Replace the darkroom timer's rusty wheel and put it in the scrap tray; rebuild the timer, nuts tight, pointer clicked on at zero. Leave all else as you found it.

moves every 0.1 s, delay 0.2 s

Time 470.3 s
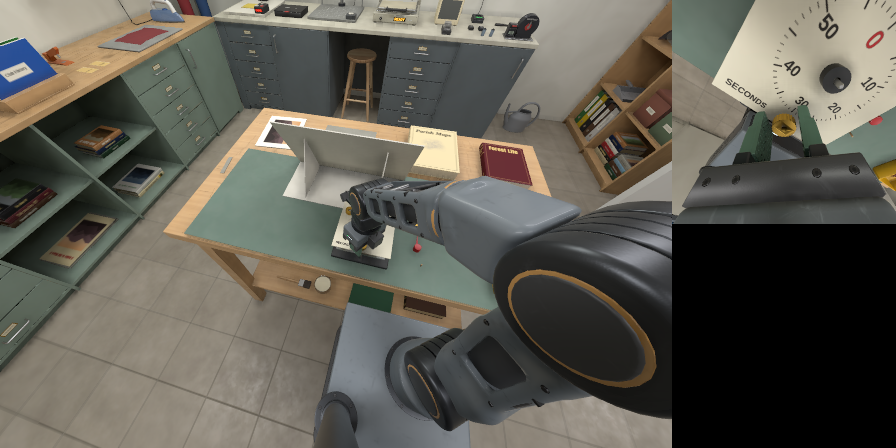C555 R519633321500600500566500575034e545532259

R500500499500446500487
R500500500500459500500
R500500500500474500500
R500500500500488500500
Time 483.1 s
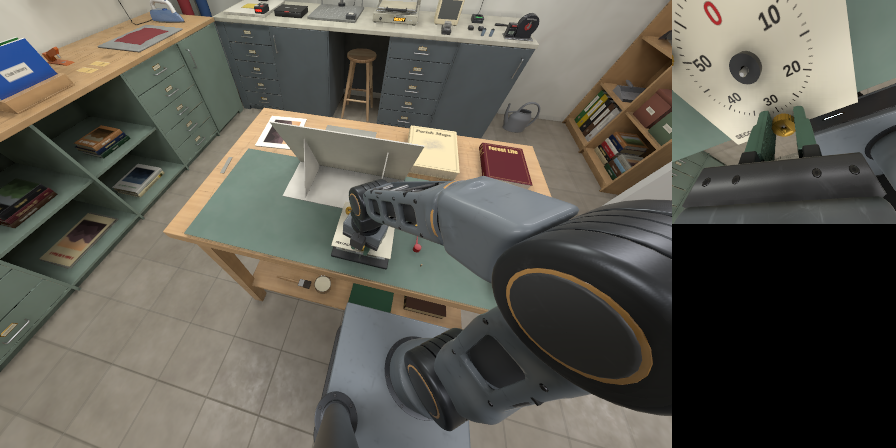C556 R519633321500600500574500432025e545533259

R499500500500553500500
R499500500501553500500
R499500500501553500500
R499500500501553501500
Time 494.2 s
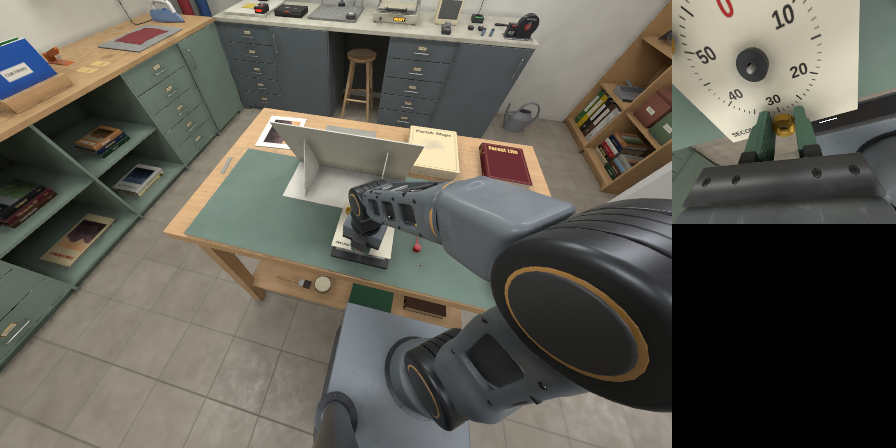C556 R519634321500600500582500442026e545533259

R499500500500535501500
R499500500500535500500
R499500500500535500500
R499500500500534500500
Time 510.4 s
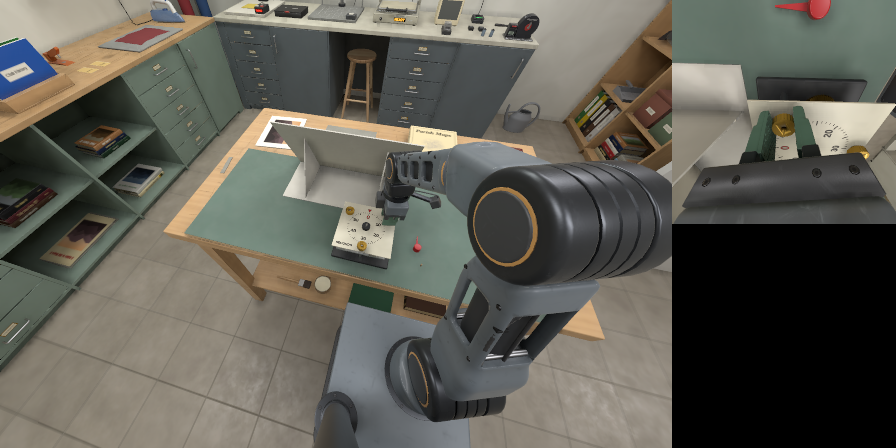C555 R540633344500600499475499403024e547536275

R501501501501533500500
hold
hold
hold
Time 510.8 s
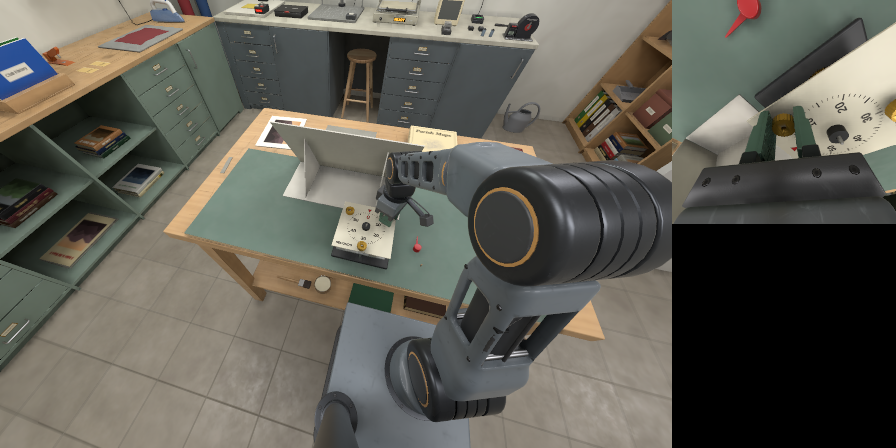C555 R540633344500600500432499426024e547536274

hold
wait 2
R500500500500501500500
hold
hold
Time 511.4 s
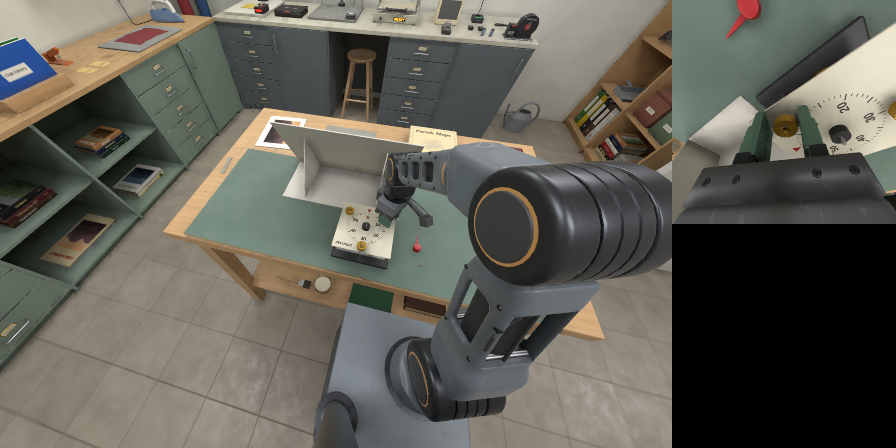C556 R540633344500600500432500426034e547536274

R500500500500477500500
R500500500500453500500
R499500500500443500500
R500499500500444499500
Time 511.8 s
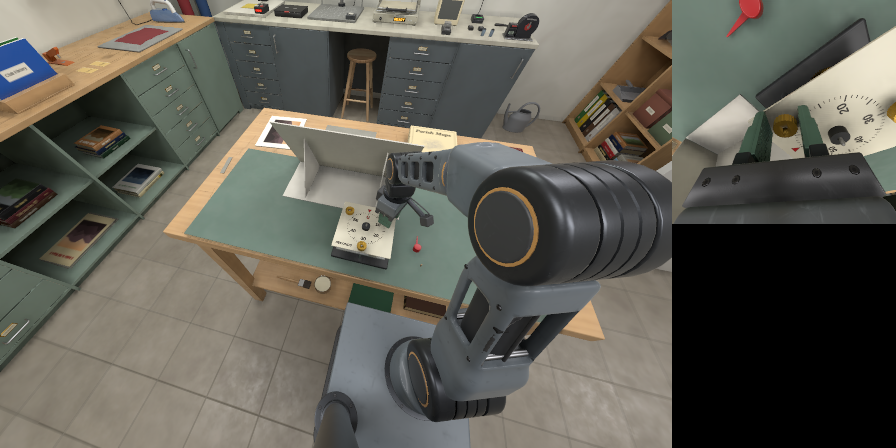C556 R540633344500600500441500419034e547536274

R500499500500444499500
R500500500499444500500
R500500500499443500500
R500500500500443500500
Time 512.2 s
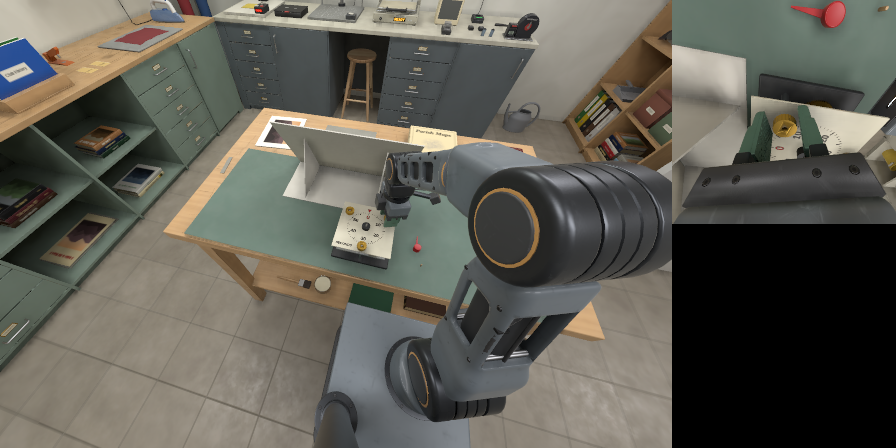C555 R540633344500600500531500405034e547536274

R500500500500443500500
R500500500499444500500
R500500500499444500500
R500500500500444500500
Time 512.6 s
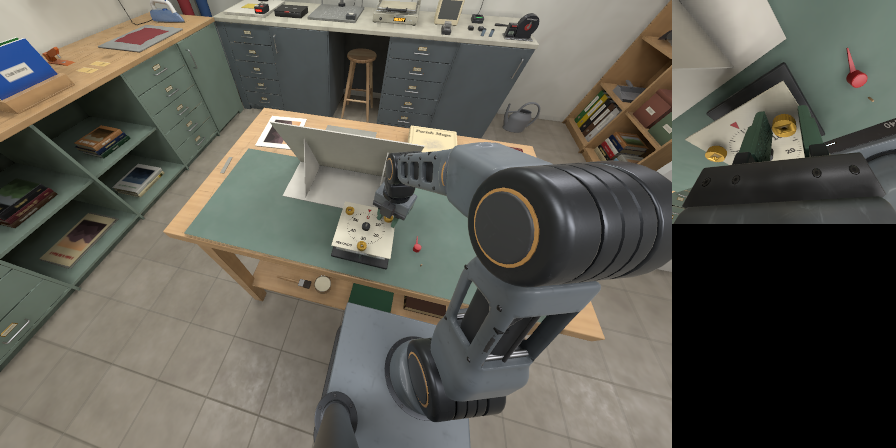C555 R540633344500600500591500459034e547536274

R500500500500443500500
R500500500500443500500
R500500500500444500500
R500500500500444500500
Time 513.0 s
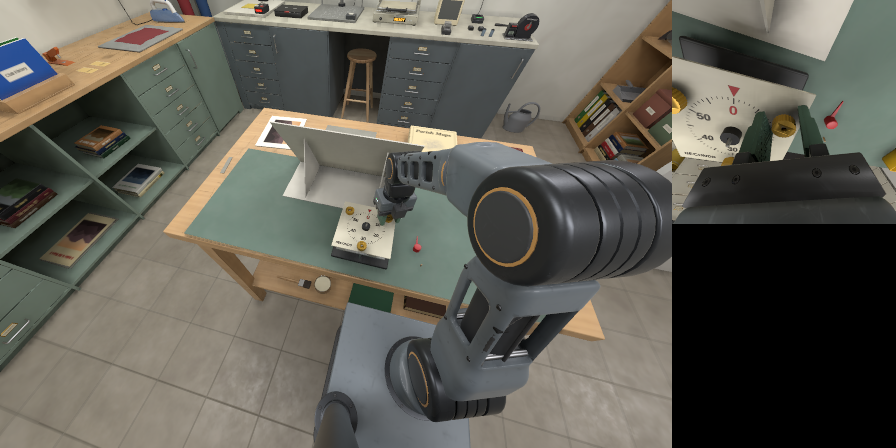C556 R540633344500600500592500540034e547536274

R500500500500444500500
R500500500500443499500
R500499500500443499500
R500499500500446500486
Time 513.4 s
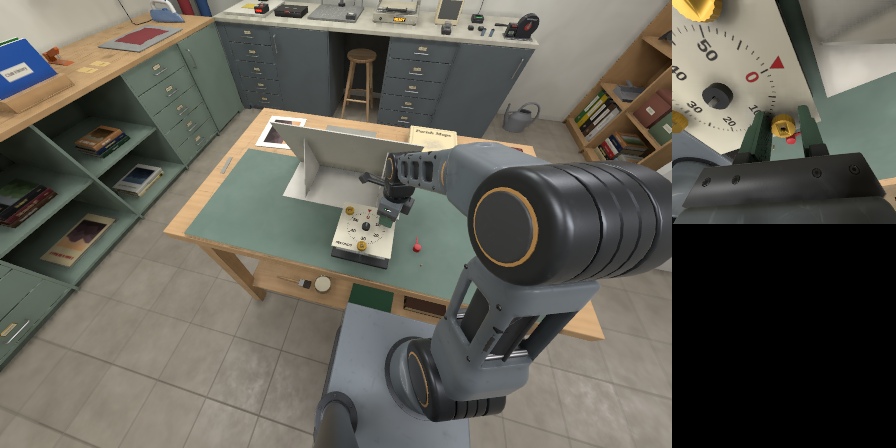C556 R540633344500600500533500595034e547536274

R500500500500459500500
R500500500500474500500
R500500500500487500500
R500500500500500500500
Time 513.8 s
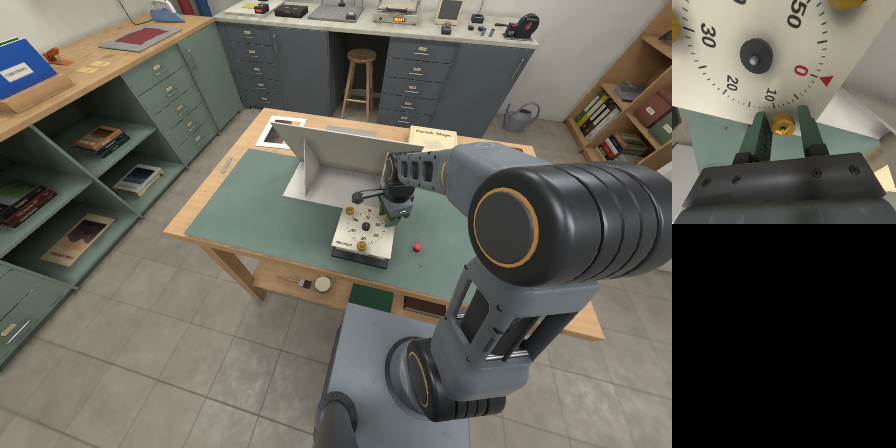C556 R540633344500600500465500594034e547536274

R500500501500522500500
R500500501500542500500
R500500501500552500500
R500500501501554500500
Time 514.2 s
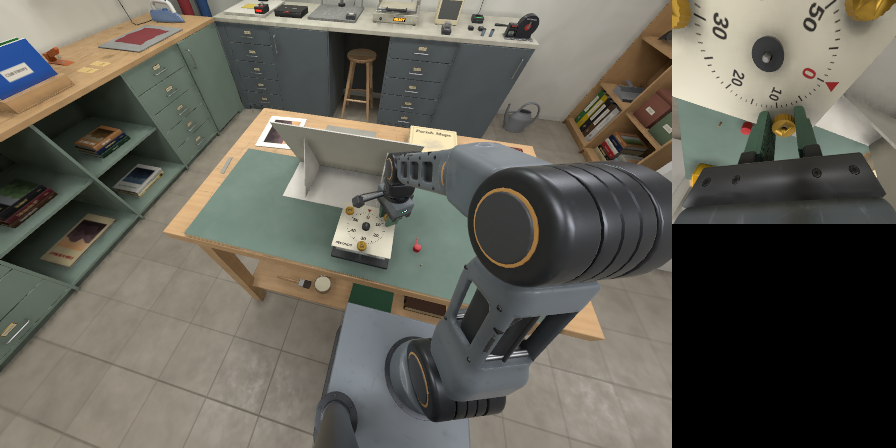C555 R540633344500600500479500598026e547536274

R500500501501554500500
R500500501500554500500
R500500501500554500500
R500500501501554500500
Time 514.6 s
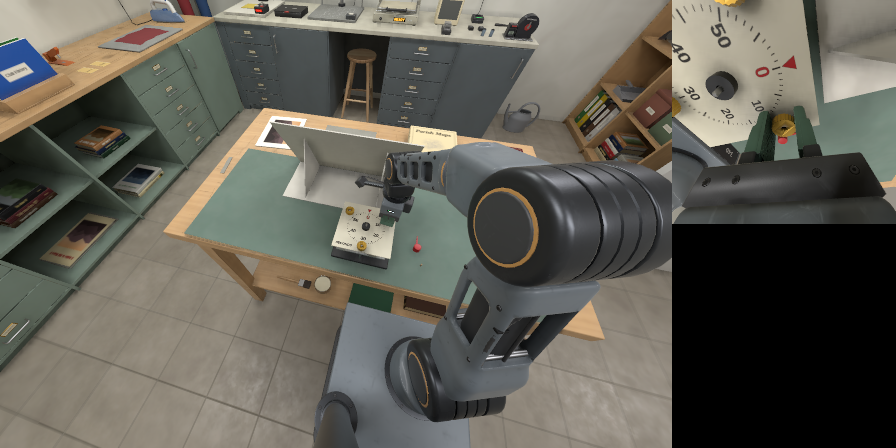C555 R540633344500600500553500584026e547536275

R500500501501553500500
R500500501501553500500
R500500501501553500500
R500500501501554500500
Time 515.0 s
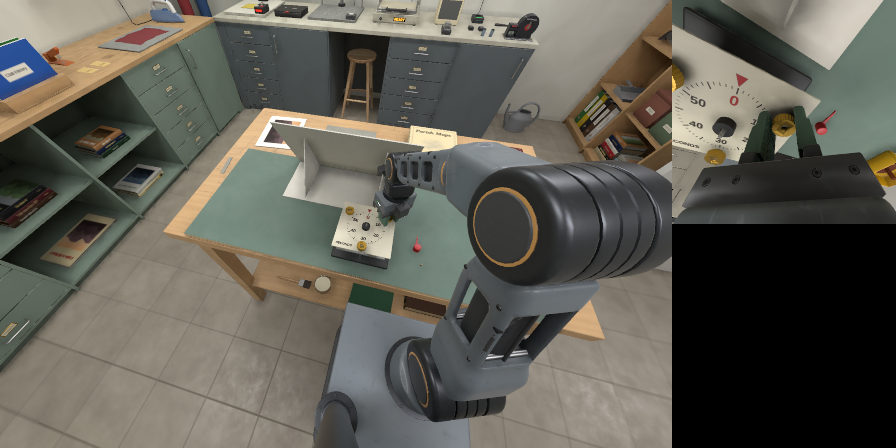C555 R540633344500600500597500522026e547536275

R500500501500554500500
R500500501500553500500
R500500501501553500500
R500500501501554500500
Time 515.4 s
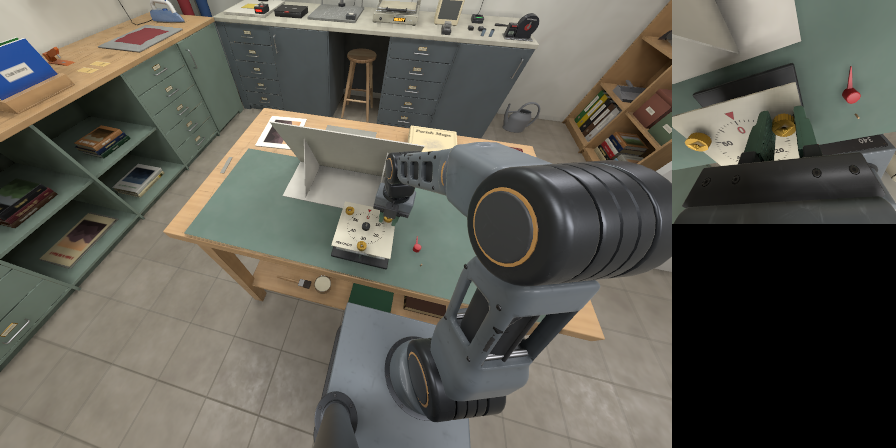C555 R540633344500600499585500447026e547536275

R500500501501554500500
R500500501501554500500
R500500501501553500500
R500500501501553500500
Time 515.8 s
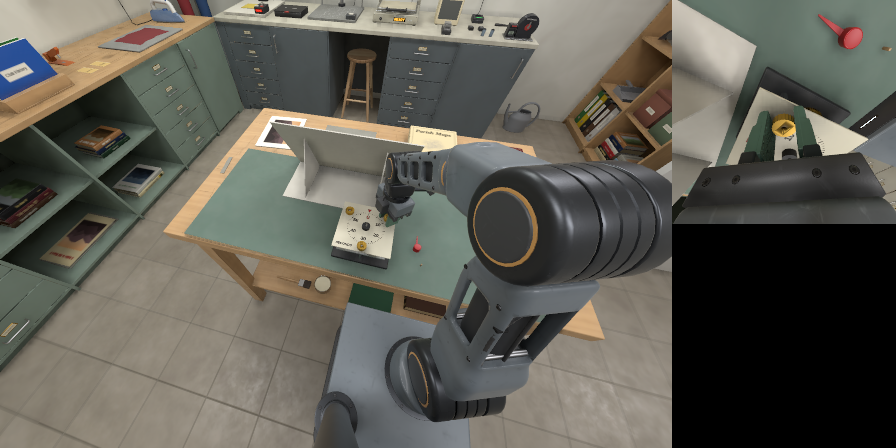C555 R540633344500600500522500403026e547536275

R500500501501553500500
R500500501501550500510
R500500501501532500508
R500500502501513500500
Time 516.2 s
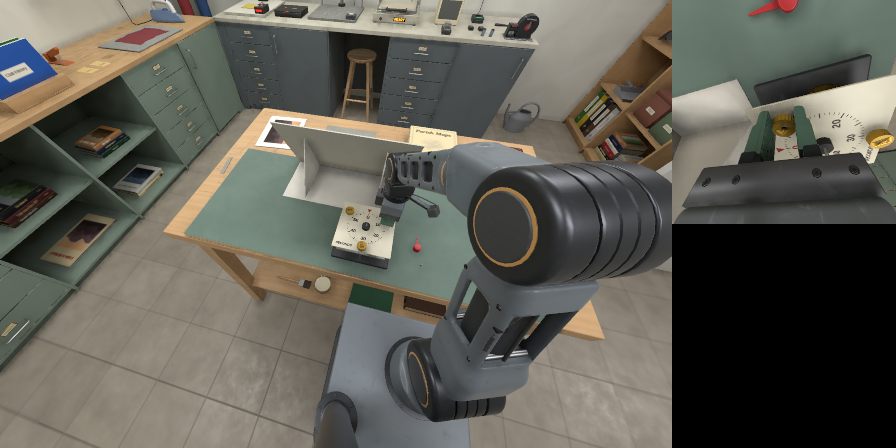C555 R540633344500600500448500415026e547536275

hold
hold
R500500499
hold
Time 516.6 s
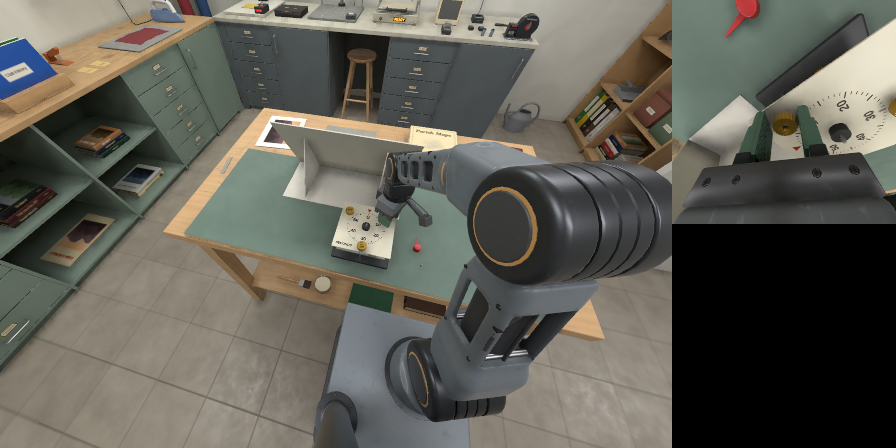C556 R540633345500600500432500427034e547536274

hold
hold
R500500500500477500500
R500500500499453500500
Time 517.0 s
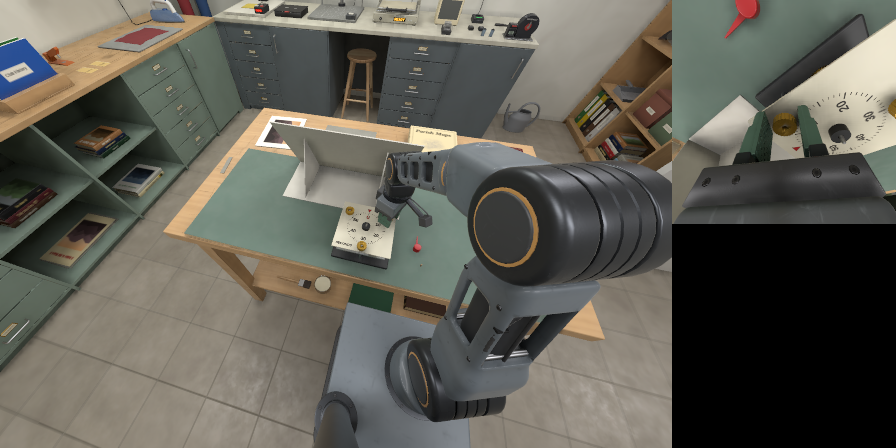C556 R540633344500600500432500427034e547536274

R500500500499444500500
R500500500500444500500
R500500500500444500500
R500500500500443500500
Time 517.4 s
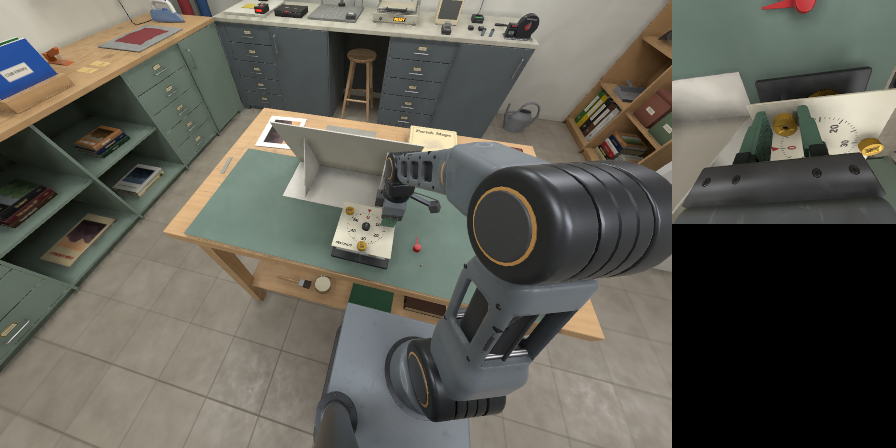C556 R540633344500600500500500400034e547536274

R500500500500443500500
R500500500500444500500
R500500500500444500500
R500500500500443500500
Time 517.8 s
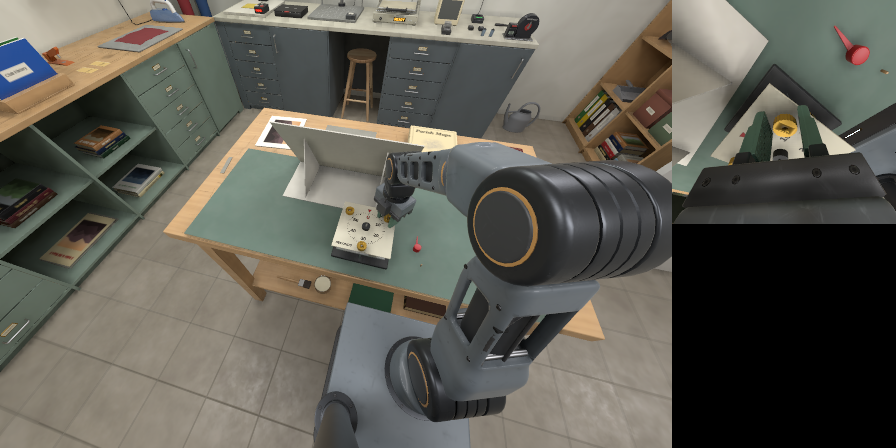C555 R540633344500600500574500433034e547536274

R500500500500443499500
R500500500500444499500
R500500500499444500500
R501500500499443500500
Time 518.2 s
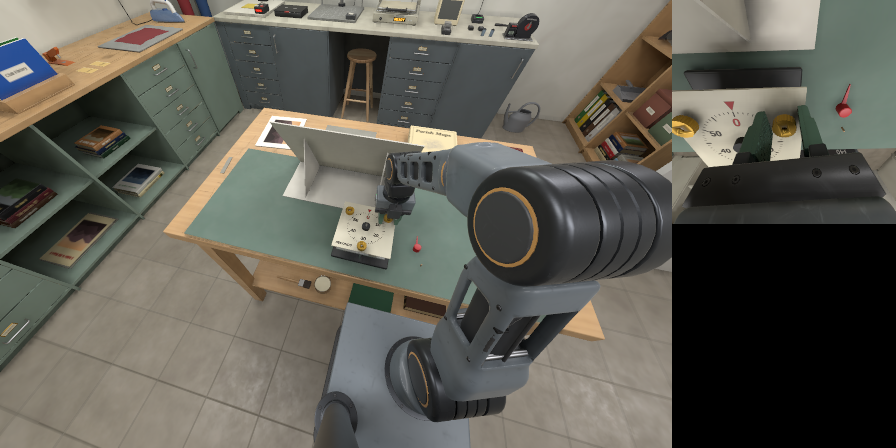C556 R540633344500600501600500509034e547536274

R500500500500444500500
R500500500500444500500
R500499500500443500500
R500500500500443500500
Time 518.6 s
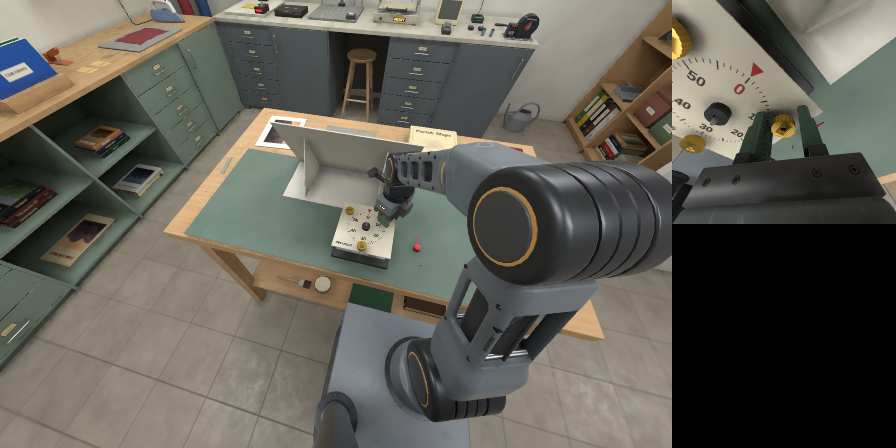C555 R540633344500600500560500580034e547536275

R500500500500443500500
R500500500500446499487
R500500500500459499500
R500500500500475500500
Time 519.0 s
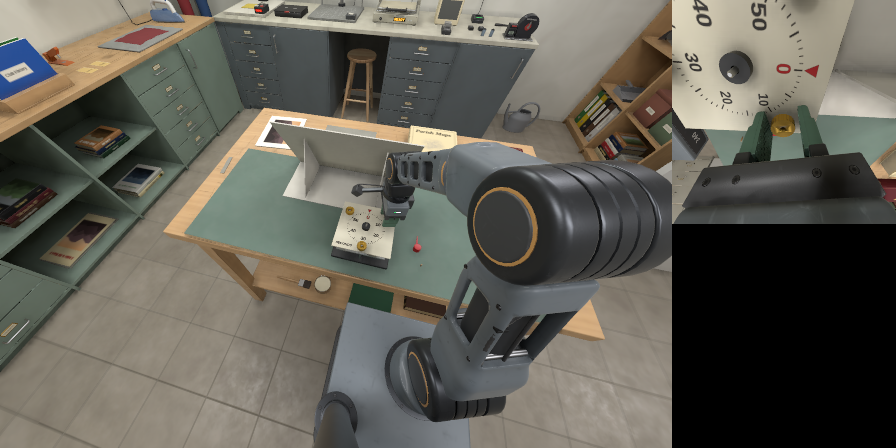C556 R540633344500600500491500600034e547536275

R500500500500488500500
R500500501500499500500
R500500501500521500500
R500500501501542500500
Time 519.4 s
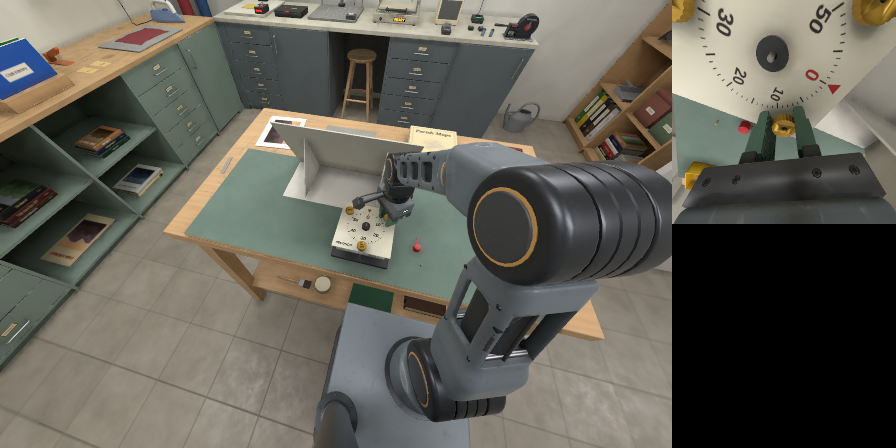C555 R540633344500600500459500591025e547536275

R500500501501552500500
R500500501500554500500
R500500501500554500500
R500500501501553500500
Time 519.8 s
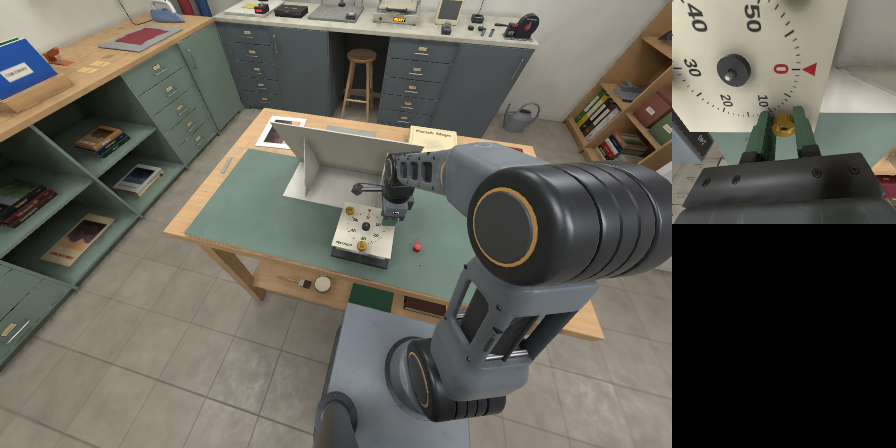C555 R540633344500600500527500596024e547536275

R500500501501553500500
R500500501501554500500
R500500501501553500500
R500500501501553500500
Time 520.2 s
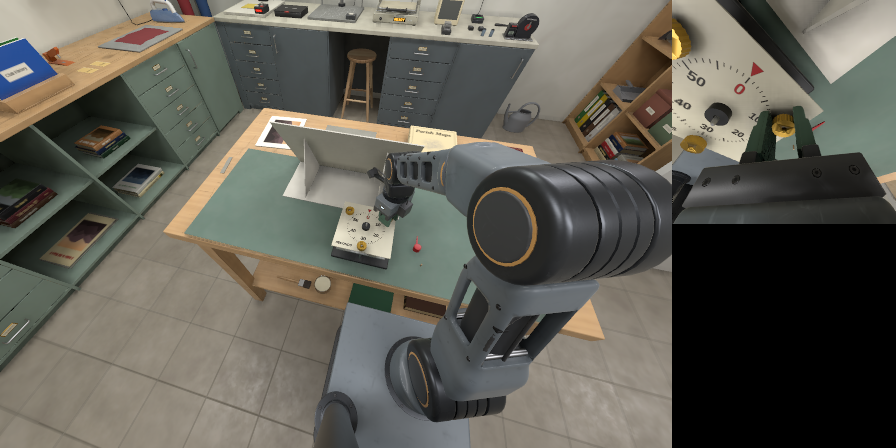C555 R540633344500600500587500549024e547536275

R500500501500553500500
R500500501500553500500
R500500501501553500500
R500500501501553500500
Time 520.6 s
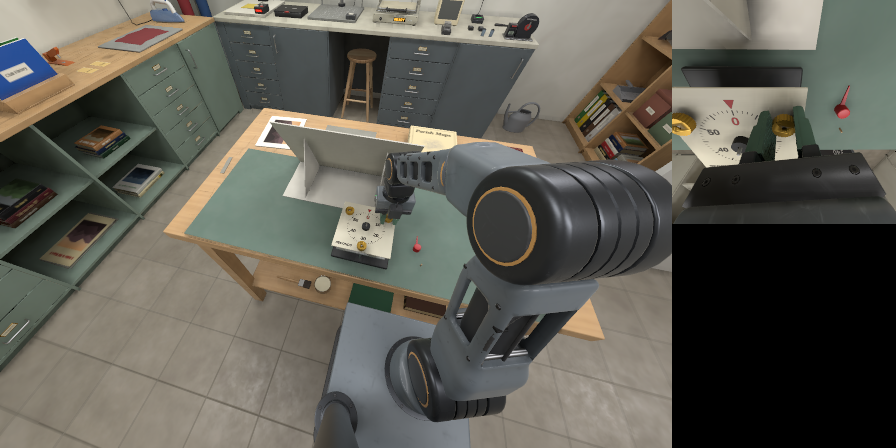C555 R540633344500600500596500473024e547536275

R500500501501553500500
R500500501501553500500
R500500501501553500500
R499500501501553500500
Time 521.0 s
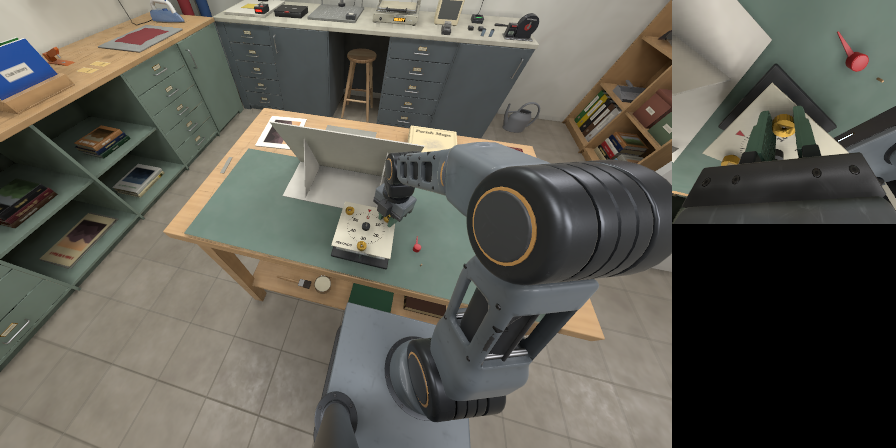C555 R540633344500600500549499413024e547536275

R499500501501553500500
R499500501501553500500
R499500501501553500500
R499500501501550500510
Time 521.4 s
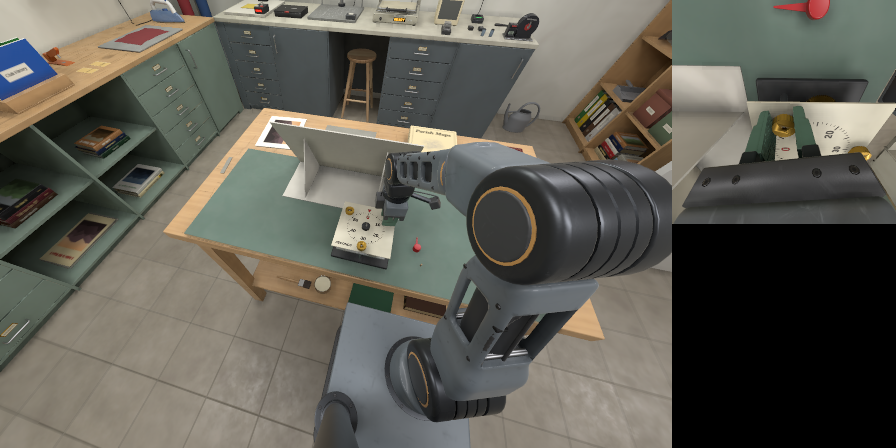C555 R540633344500600499474499404024e547536275

R500500502501532500500
R500500502501512500500
hold
hold
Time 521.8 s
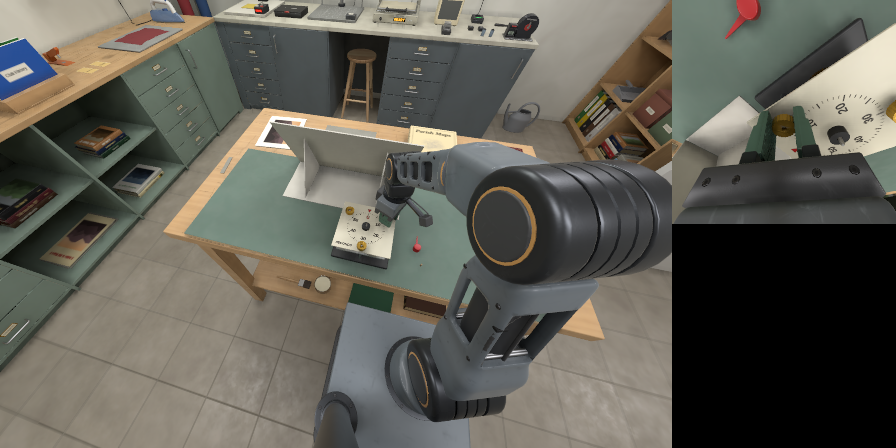C555 R540633344500600499432500427024e547536275

hold
hold
hold
hold
R500500499500477500500
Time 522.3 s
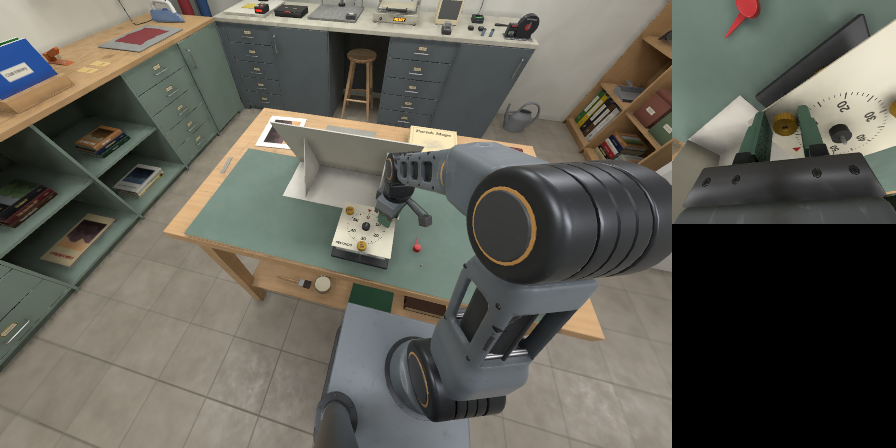C556 R540633345500600500432500427034e547536275

R500500500500454500500
R500499500500444500500
R500500500499443500500
R500500500499443500500
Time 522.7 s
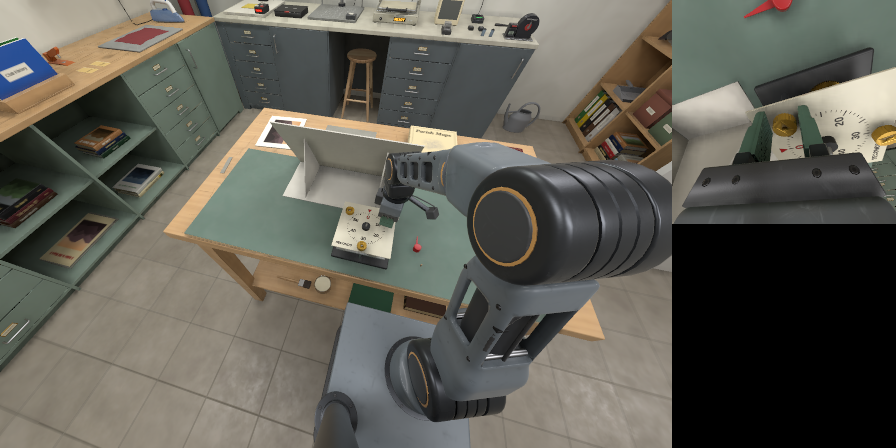C556 R540633344500600500479500402034e547536274

R500500500500444500500
R500500500500444500500
R500500500500443500500
R500500500500443500500
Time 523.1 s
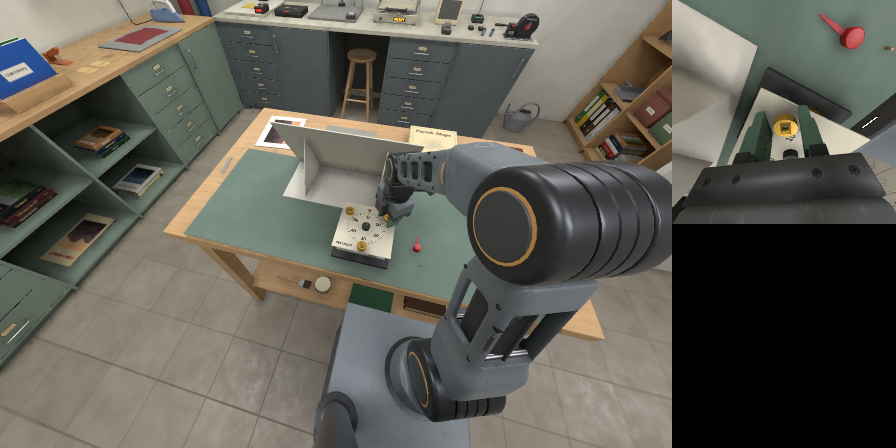C555 R540633344500600500558500419034e547536275

R500500500500444500500
R500500500499444500500
R500500500499443499500
R500500500500443500500
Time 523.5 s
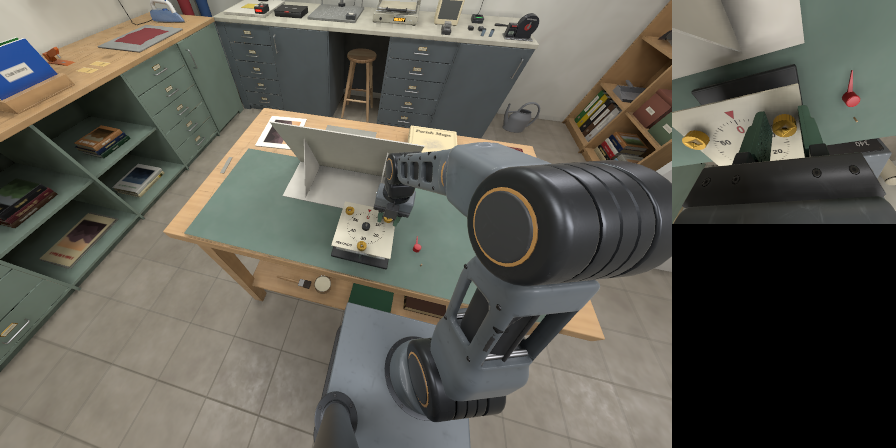C555 R540633345500600500599500489034e547536275

R500500500500444500500
R501500500500444500500
R500500500500444500500
R500500500500444500500
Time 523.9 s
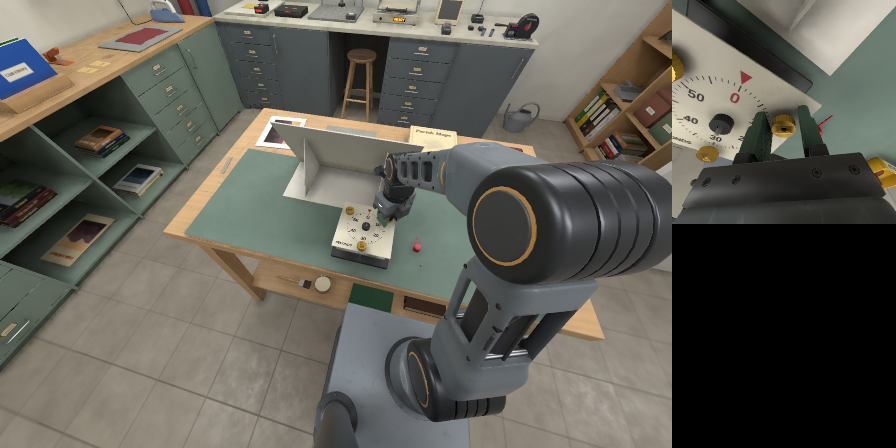C556 R540633344500600500575500566034e547536275

R500500500500443500500
R500500500500443500500
R500499500500446499486
R500499500500459499500
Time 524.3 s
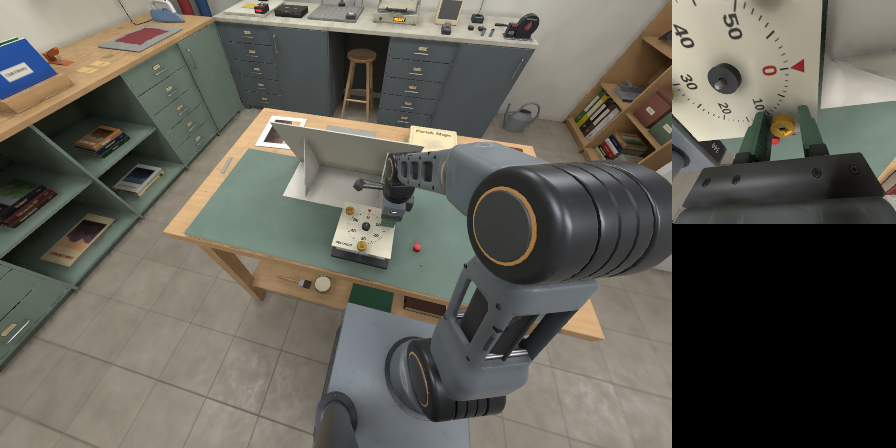C556 R540633344500600500501500600034e547536275

R500500500500474500500
R500500500500488500500
R500500501500500500500
R500500501500521500500
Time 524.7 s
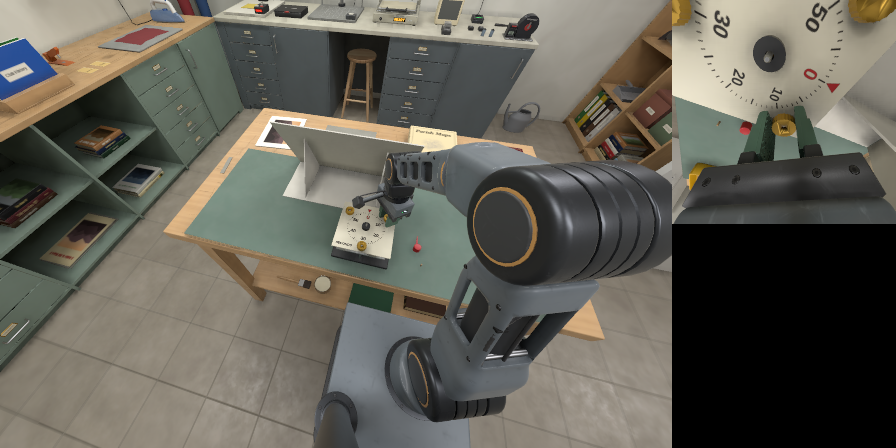C555 R540633344500600500460500592026e547536275

R500500501500542500500
R500500501501552500500
R500500501501554500500
R500500501501554500500
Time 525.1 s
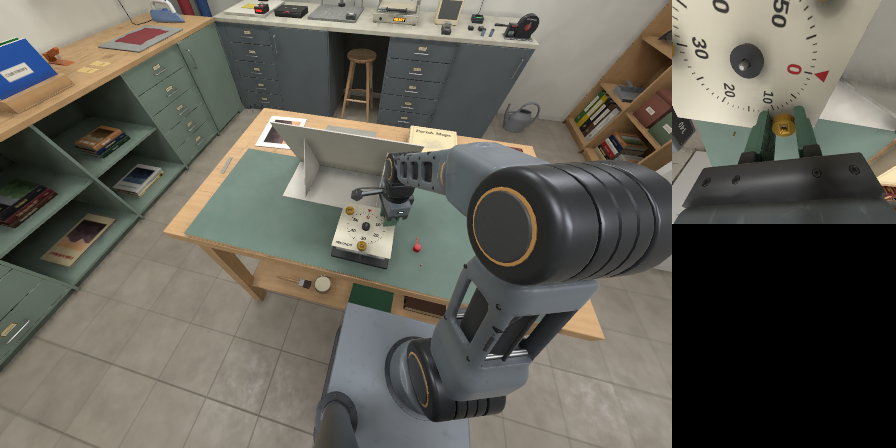C555 R540633344500600500507500600026e547536275

R500500501501554500500
R500500501501554500500
R500500501501554500500
R500500501501553500500
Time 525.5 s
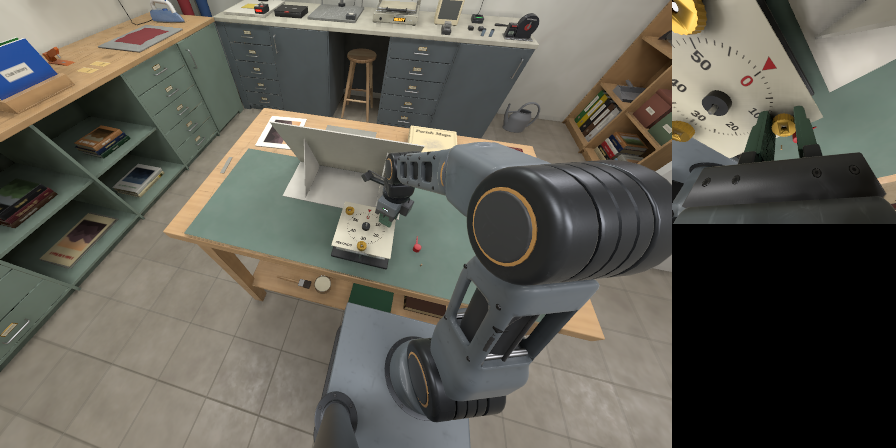C555 R540633344500600500576500565026e547536275

R500500501501553500500
R500500501501553500500
R500500501501554500500
R500500501501554500500
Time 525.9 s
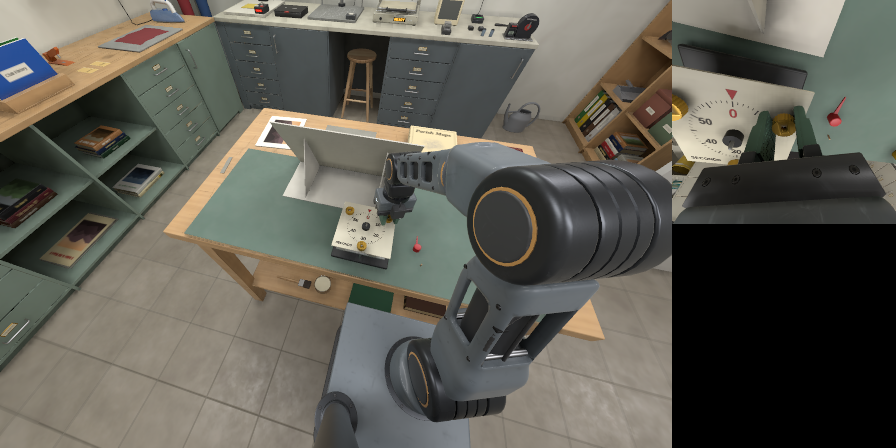C555 R540633344500600500600500503026e547536275

R500500501500553500500
R500500501500553500500
R500500501501554500500
R500500501501554500500
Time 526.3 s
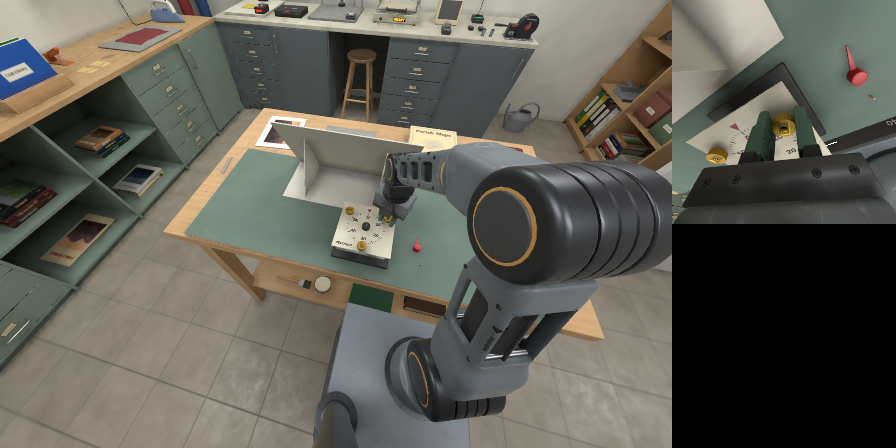C555 R540633344500600500566500425026e547536275

R500500501501553500500
R500500501501553500500
R500500501501553500500
R500500501501553500500
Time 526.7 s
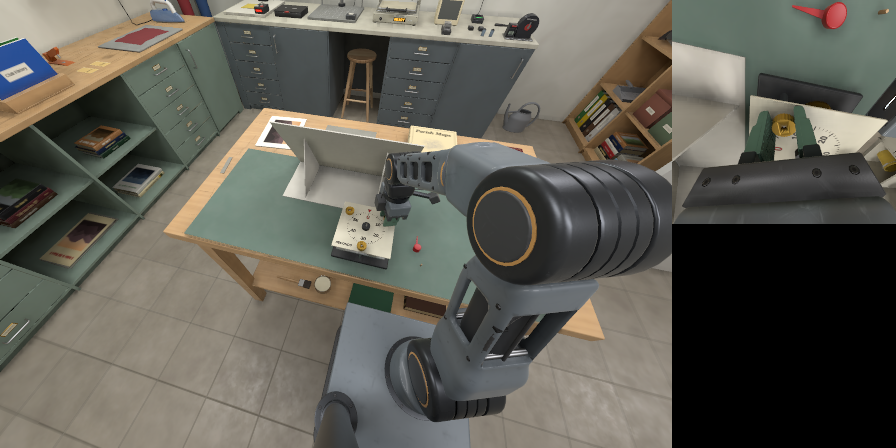C555 R540633344500600500493500400026e547536275

R500500501501550500510
R500500501501532500508
R500500501501513500500
hold
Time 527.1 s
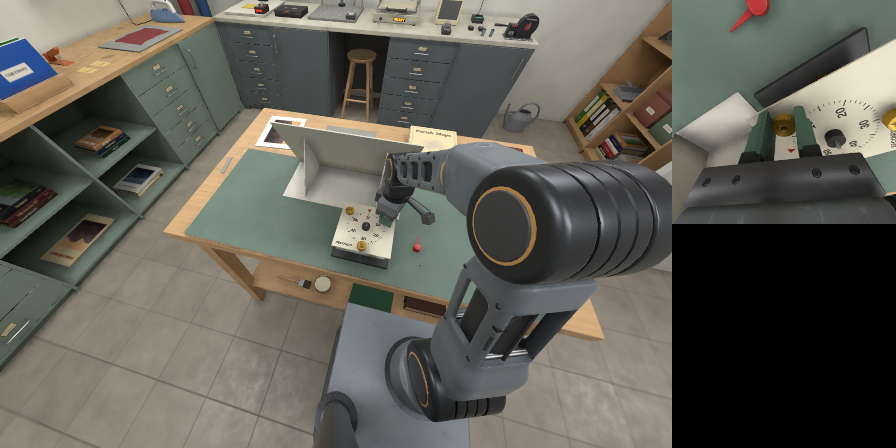C555 R540633344500600500434500425027e547536275

R500500500
hold
hold
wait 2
R500500500500477500500
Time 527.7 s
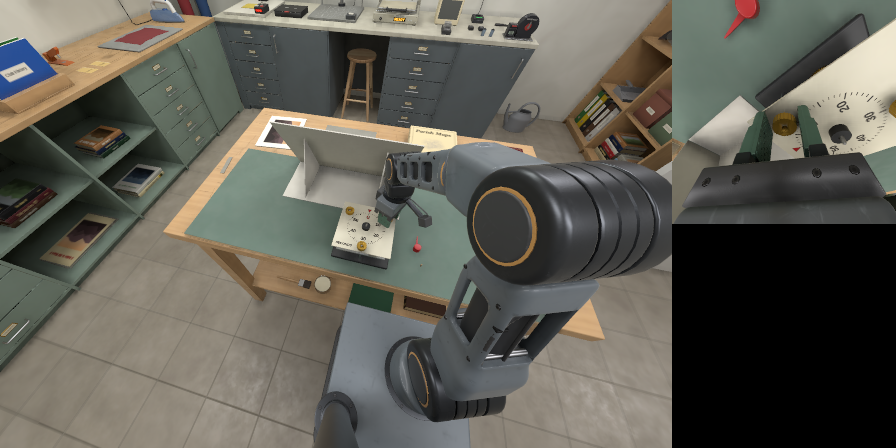C556 R540634344500600500432500427034e547536275

R500500500500453500500
R500500500499444500500
R500500500499444500500
R500500500500443500500
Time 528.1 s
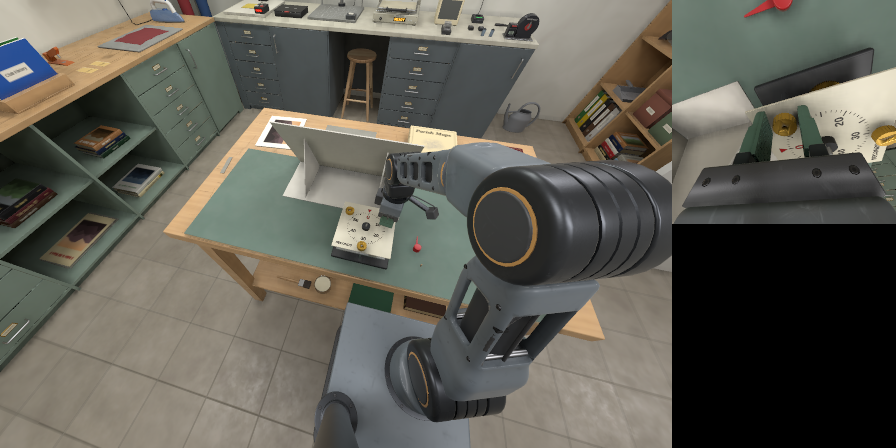C555 R540634344500600500479500402034e547536275

R500500500500443500500
R500500500500443500500
R500500500500444500500
R500500500500444500500
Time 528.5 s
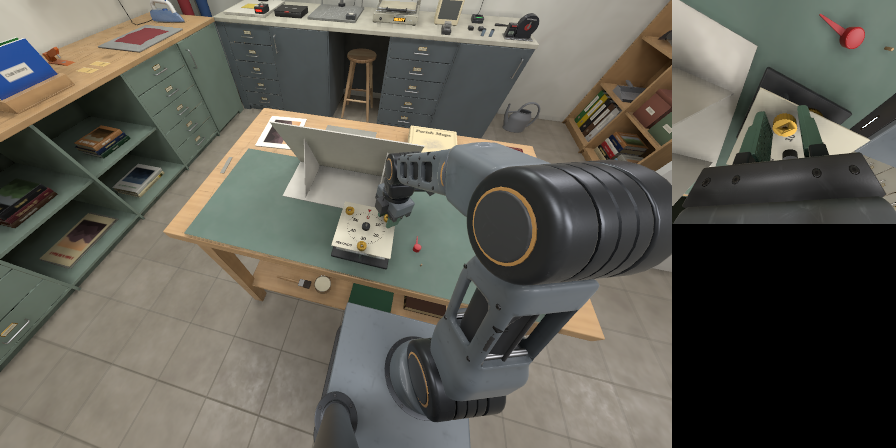C556 R540634344500600500559500419034e547536275

R500500500499444500500
R500500500499444500500
R500500500500444500500
R501500500500443500500
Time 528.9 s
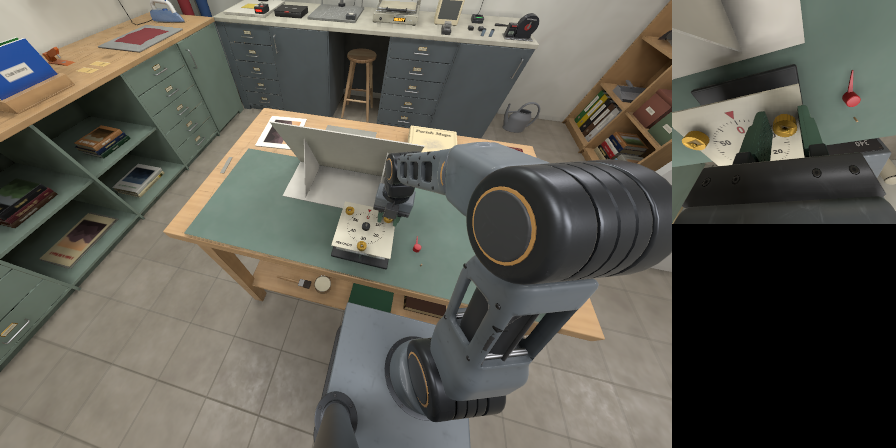C556 R540634344500600500599500489034e547536275

R500500500500443500500
R500500500500444500500
R500500500500444499500
R500500500500443499500
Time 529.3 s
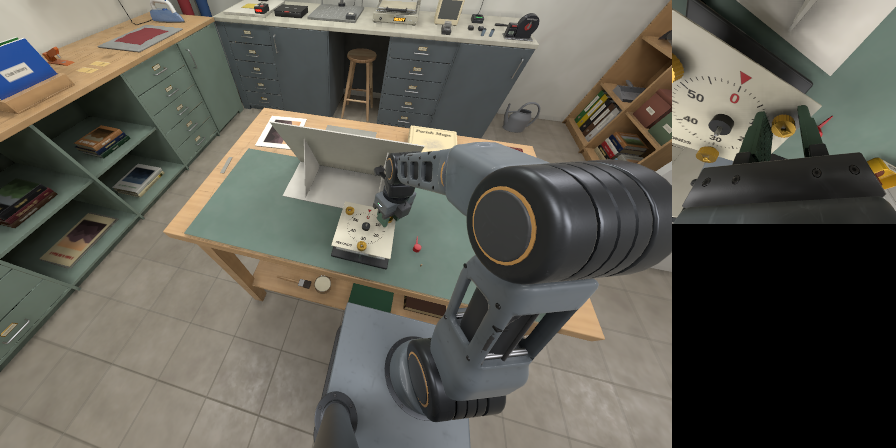C556 R540634344500600500575500566034e547536275

R500500500500443500500
R500500500500444500500
R500500500500447500487
R500500500500459500500
